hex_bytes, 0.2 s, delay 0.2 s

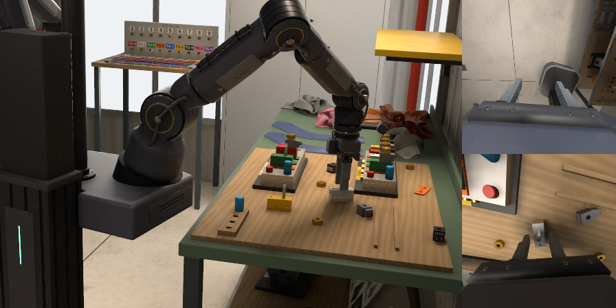R 300 503 1572, -1 100 0, 7 0 -100, 38. L -508 394 1979, -1 100 0, 96 1 -27, 70. Base. Camera 562, 1 27 96, 100 -4 0

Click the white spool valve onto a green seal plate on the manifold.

801803825800800800A778008008008008008005D8800800800
